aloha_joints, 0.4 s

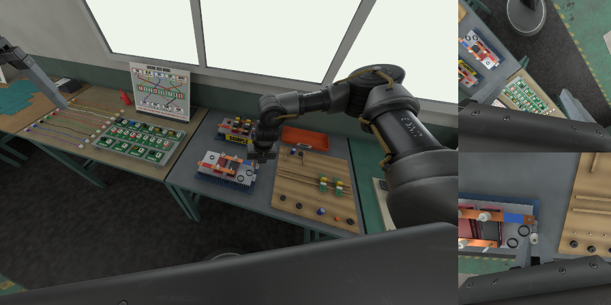R joints 90 26 -110 106 -71 -5 -3, 482 -186 952, 0 0 -100, -13 -99 0, 16. L joints 161 37 -131 114 -80 51 164, 400 320 1361, 0 0 -100, -22 98 0, 110. Torso joints 841. Base. Camera 125 -11 1530, 61 -8 -79, -14 -99 0
[2.812, 0.637, -2.285, 1.992, -1.389, 0.895, 2.866, 1.00, 1.578, 0.446, -1.926, 1.850, -1.233, -0.094, -0.055, 0.14, 0.841, 0.000, 0.000, 0.000]

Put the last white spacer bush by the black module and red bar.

[2.809, 0.641, -2.284, 1.998, -1.385, 0.890, 2.873, 1.00, 1.619, 0.209, -1.936, 1.729, -1.211, -0.008, 0.324, 0.00, 0.844, 0.000, 0.000, 0.000]
